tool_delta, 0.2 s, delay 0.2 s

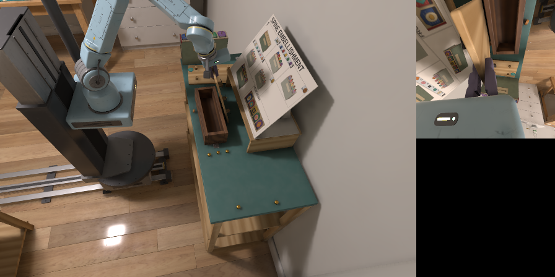R 43 627 728, 27 96 4, -95 28 -17, 7. Base. Camera 1670, 3 83 55, 100 -4 0

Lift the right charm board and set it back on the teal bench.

R462500499500500500493 B500500500
